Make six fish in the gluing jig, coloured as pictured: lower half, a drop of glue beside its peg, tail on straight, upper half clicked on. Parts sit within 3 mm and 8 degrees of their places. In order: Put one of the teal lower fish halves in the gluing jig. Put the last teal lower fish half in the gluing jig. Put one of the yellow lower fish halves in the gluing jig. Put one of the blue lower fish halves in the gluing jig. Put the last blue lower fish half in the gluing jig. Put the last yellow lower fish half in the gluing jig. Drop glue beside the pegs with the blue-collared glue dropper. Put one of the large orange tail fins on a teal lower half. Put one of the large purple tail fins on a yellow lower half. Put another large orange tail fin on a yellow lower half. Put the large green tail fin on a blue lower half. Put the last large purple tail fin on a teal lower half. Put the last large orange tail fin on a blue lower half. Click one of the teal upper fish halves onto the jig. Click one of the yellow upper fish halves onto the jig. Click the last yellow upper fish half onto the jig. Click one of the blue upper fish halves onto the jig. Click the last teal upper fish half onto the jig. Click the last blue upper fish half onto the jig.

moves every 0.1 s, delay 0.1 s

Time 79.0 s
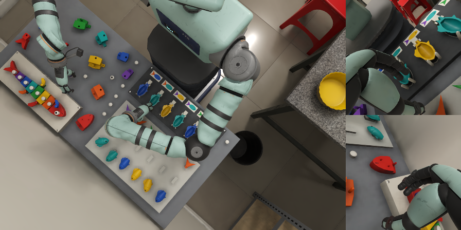C584 R397727303500600500481500402048t513509605i520570605m506570605e394670399 L472739273501600499435500424049t513491605i520430605m506430606e523692240

B514550500
B512543499
B510536499
B507527500
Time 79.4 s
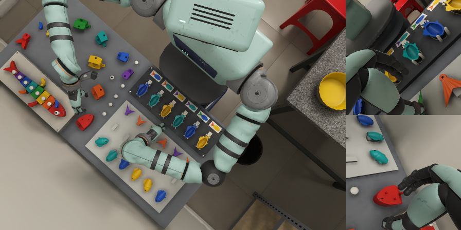C584 R410727283500600500481500402048t513509605i520570605m506570605e407670379 L485740253501600499434500425049t513491605i520430605m506430606e536692220

B505518500
B503509500
hold
hold
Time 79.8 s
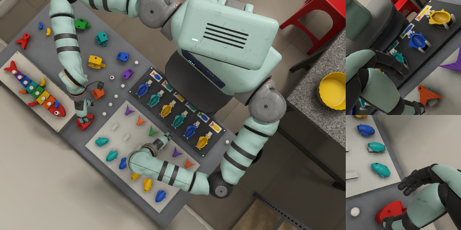C584 R415727276500600500481500402048t513509605i520570605m506570605e412670372 L490740245501600499434500425049t513491605i520430605m506430606e541692213

hold
hold
hold
hold
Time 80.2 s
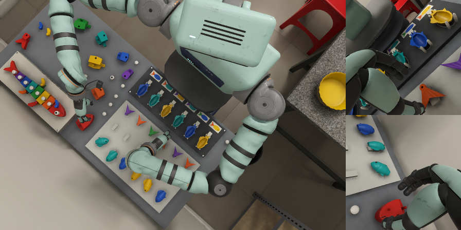C584 R414727277501600500481500402048t513509605i520570605m506570605e412670372 L489739246501600499434500425049t513491605i520430605m506430606e541692213

hold
hold
L504507502t500495500i500504500m500504500
L506515502501501501500t500494500i500505500m500505500
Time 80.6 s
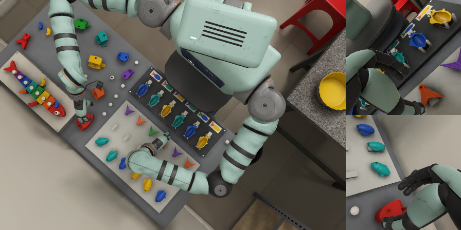C584 R415727276501600500481500402048t513509605i520570605m506570605e412670372 L489739246501600499434500425049t513491605i520430605m506430606e541692213

L505516502t500494500i500505500m500505500
L504514501t500495500i500505500m500506500
L503511501t500496500i500505500m500506500
L502509501t500496500i500506500m500506500
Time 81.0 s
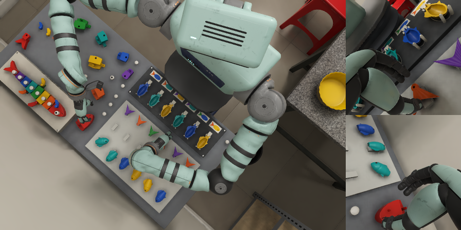C584 R415727276501600500481500402048t513509605i520570605m506570605e412670372 L491747247501600500434500425036t513485605i520436606m506436606e543698214

L501506500t500495500i500506500m500506500
L501503500t500495500i500506500m500506500
L501502500t500495500i500506500m500506500
Lt500494500i500506500m500506500
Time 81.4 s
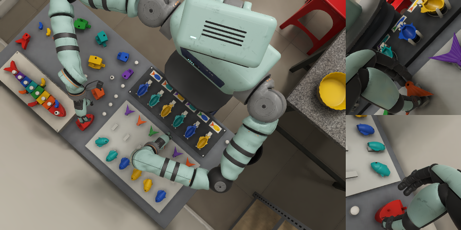C584 R415727276501600500481500402048t513509605i520570605m506570605e412670372 L491749247500600500434500425025t513481605i520443606m506444606e543699215

Lt500497499i500502499m499502499
Lt500493498i499502499m499502498
L502502500501500500500t500489497i499504498m499504497
Lt500487497i499505498m500505498
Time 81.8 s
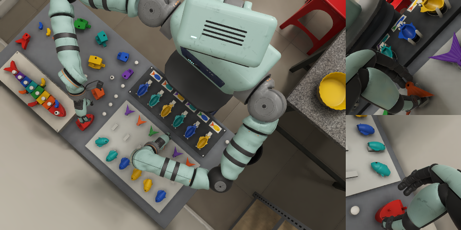C584 R415727276501600500481500402048t513509605i520570605m506570605e412670372 L491750247500600499434499425022t513481605i520446605m505446605e543700215

L502501501i499505499m500504499
hold
hold
L502499500i499506498
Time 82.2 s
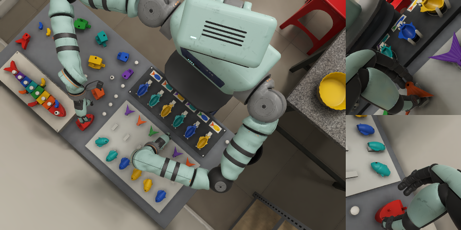C584 R415727276501600500481500402048t513509605i520570605m506570605e412670372 L491750247500600500434500425021t513480604i520446605m505447605e543700215

L502491500
L501481501500498500500
L499477501500488500500
L496479501500478500500
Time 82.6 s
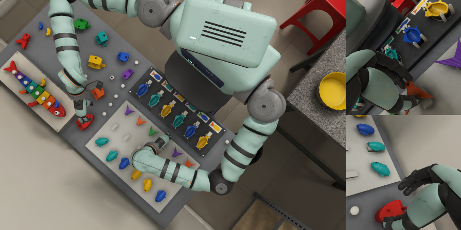C584 R415727276501600500481500402048t513509605i520570605m506570605e412670372 L491745247500600499437499423020t512479604i520446605m505447605e543697214

L492485500500470500500
L488492501501466500500
L485496501501464500500
L483498502500464501500e512513501
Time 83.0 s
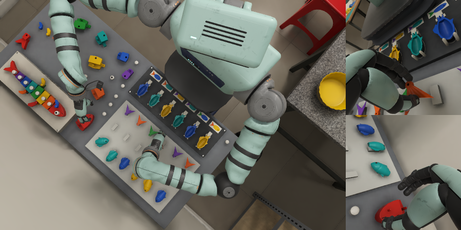C584 R415727276501600500481500402048t513509605i520570605m506570605e412670372 L486740247501600500479500402020t512479604i520446605m505447605e548696211

L482499502500464501500t503489498m500504499
L482499502500464500500
L482499502500464500500
L481499502500464501500t501489497i499506499m500505498
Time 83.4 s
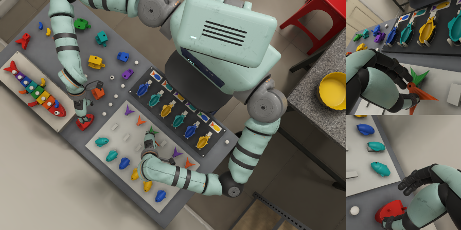C584 R415727276501600500481500402048t513509605i520570605m506570605e412670372 L477739248501600500533500406012t514473604i520449604m505450605e553700211

L481500502499464501500i500503500m500503499
L482499502499464501500t498505502i501497501m501499501
L482499502500464501500t498504503i501501502m501501502
L482499502500464501500t499502502i501501501m500502501e494506504
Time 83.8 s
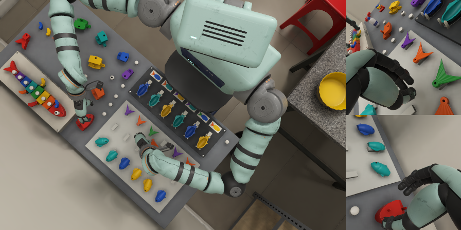C584 R415727276501600500481500402048t513509605i520570605m506570605e412670372 L469740248501600500578500437006t513470603i520451604m505452604e555701211

L485498502499470501500t500497500i500504500m500504500
L492498502499484501500t500495500i500506500m500505500
L499499501m500504500
Lt500496500i500504499
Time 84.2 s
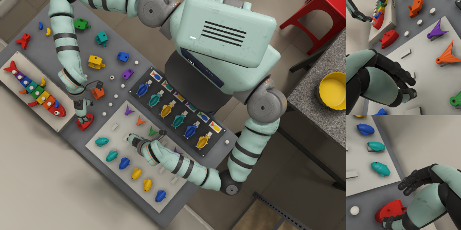C584 R415727276501600500481500402048t513509605i520570605m506570605e412670372 L463739249500600500595500468000t513468604i521455606m506456605e552703212

Lt500496500
Lt500499499i499502499
Lt500501500i500499501m500502499
Lt499511502i501488503m499507492
Lt500523503i500471503m498511478
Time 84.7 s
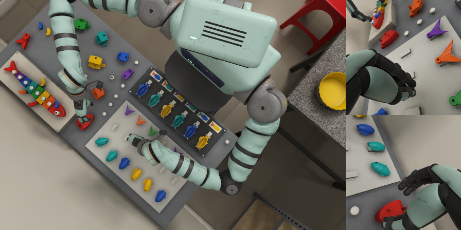C584 R415727276501600500481500402048t513509605i520570605m506570605e412670372 L463740249500600500595500467000t513467604i520457606m506458605e552703212

Lt499536500i495463500m499507466
Lt501530498i493468496m501500470
Lt500523496
Lt501512497i496489497m501497494
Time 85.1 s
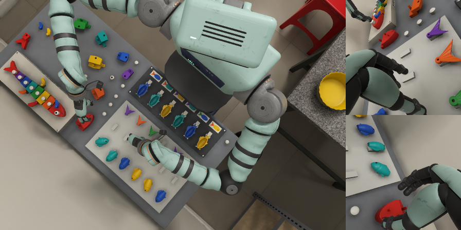C584 R415727276501600500481500402048t513509605i520570605m506570605e412670372 L463740249500600500594500467035t512494607i518426608m504468575e552703212

Lt500506498m500498497
Lm500498497
hold
hold
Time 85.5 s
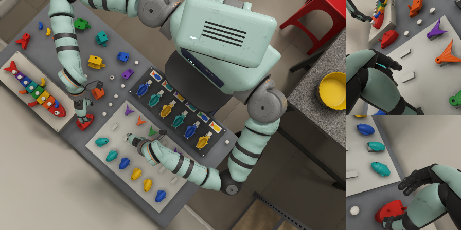C584 R415727276501600500481500402048t513509605i520570605m506570605e412670372 L463740249500600500594500467060t513510603i513411604m505464563e552703212

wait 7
L502498500500499500500t500498501i499502501
L509498499500493500500t500491500i499510499
L518499498500486500500t501487496i500515493
L527499497500478500500t500486489
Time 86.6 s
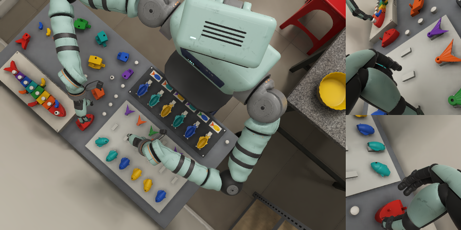C584 R415727276501600500481500402048t513509605i520570605m506570605e412670372 L464740248500600500596500472056t512507604i512415605m505463562e554703212

L532501496500473500500t500489487i500509488
L526506497500478500500t500491491i500510493
L516511498500485500500t501491496i501507497
L507508499500492500500t500498499i500499500
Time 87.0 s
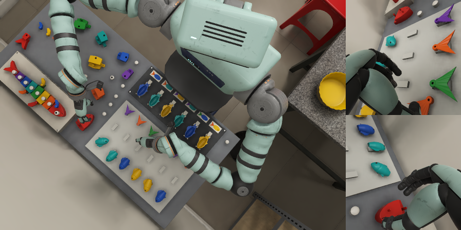C584 R415727276500600500481500402048t513509605i520570605m506570605e412670372 L476741247500600500600500505031t513491592i513432593m505463562e563705211

Lt500497499i500503499
Lt500499499
Lt500497499i501506498m500500499
Lt500495499i501506498m500500497
